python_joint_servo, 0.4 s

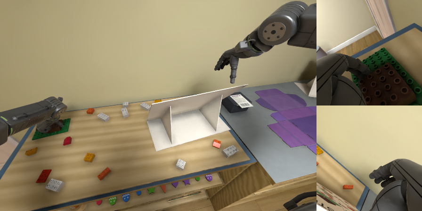R joints -10 123 19 108 104 -53 32, 503 -350 334, 0 0 -100, 100 0 0, 81, tips 13 -10 103, 18 89 104, 3 90 105, -11 90 102, -24 88 86. L joints 88 35 -121 52 68 -71 131, 642 441 36, 23 4 -97, 13 -99 -1, 62, tips 14 -3 104, 21 -78 105, 6 -77 104, -8 -36 47, -18 -35 43. Torso joints 671. Base. Head -12 43. Camera 135 -18 567, 72 -15 -68, -20 -98 0
right.servo_j([-0.180, 2.145, 0.325, 1.882, 1.811, -0.919, 0.560])
right.gripper.move(0.081)
right.move_thumb(0.013, -0.010, 0.103)
right.move_index(0.018, 0.089, 0.104)
right.move_middle(0.003, 0.090, 0.105)
right.move_ring(-0.011, 0.090, 0.102)
right.move_little(-0.024, 0.088, 0.086)
left.servo_j([1.531, 0.616, -2.119, 0.903, 1.190, -1.244, 2.285])
left.gripper.move(0.062)
left.move_thumb(0.014, -0.003, 0.104)
left.move_index(0.021, -0.078, 0.105)
left.move_middle(0.006, -0.077, 0.104)
left.move_ring(-0.008, -0.036, 0.047)
left.move_little(-0.018, -0.035, 0.043)
torso.move(0.671)
base.move(0.000, 0.000, 0.000)
head.move(-0.204, 0.743)

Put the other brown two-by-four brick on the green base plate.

right.servo_j([-0.175, 2.142, 0.323, 1.885, 1.809, -0.921, 0.561])
left.servo_j([1.620, 0.628, -2.165, 0.999, 1.222, -1.268, 2.263])
left.gripper.move(0.081)
left.move_thumb(0.013, 0.008, 0.104)
left.move_index(0.020, -0.085, 0.105)
left.move_middle(0.005, -0.089, 0.105)
left.move_ring(-0.008, -0.034, 0.051)
left.move_little(-0.018, -0.034, 0.046)
